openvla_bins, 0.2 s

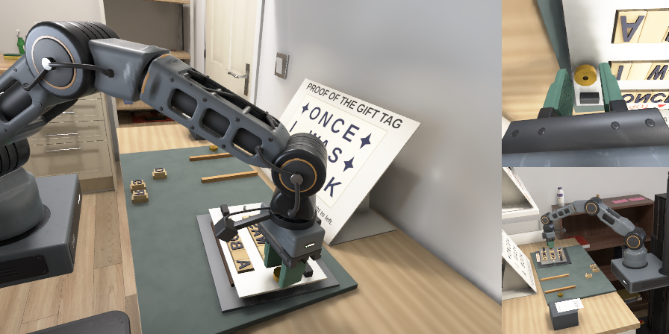R 52 164 488, -8 89 45, -46 -43 77, 35. Base. Camera 421, 8 -89 -45

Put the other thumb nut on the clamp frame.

125 116 132 129 117 123 95 128 128 128
